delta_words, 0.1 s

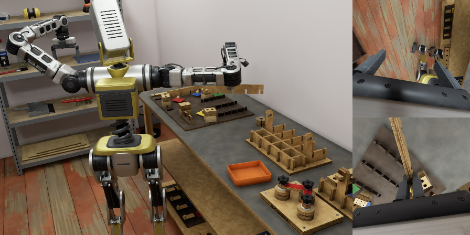R 248 667 1865, -1 100 1, -16 0 -99, 8. L -609 493 1920, 0 100 0, 100 0 0, 110. Base. Camera 1713, -2 41 91, 100 6 0

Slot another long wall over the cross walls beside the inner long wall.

R right 34 up 7 near 51 tipnear 1 cw 9 close 8 L right 0 B500500500
